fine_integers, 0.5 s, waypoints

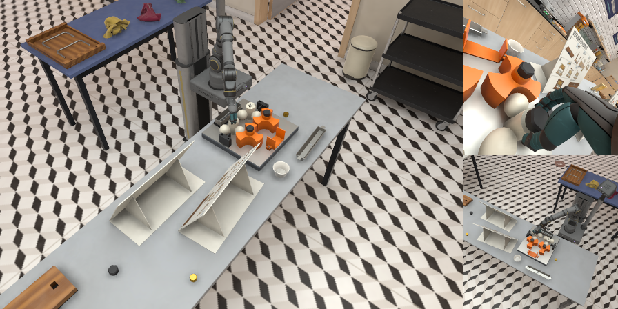R 399 -303 133, -2 1 -100, 67 -74 -2, 44, tips 13 11 104, 20 68 105, 6 67 105. Base. Camera 1198 -1328 1334, -41 52 -75, 78 62 1
39902,-30312,13275,-29156,-11224,176,4402,1298,1082,10438,1978,6751,10545,573,6737,10530,0,0,0

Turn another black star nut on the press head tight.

40025,-30414,13478,-20112,-24029,85,4405,1264,1038,10440,1979,6764,10544,573,6742,10526,-3,6,0
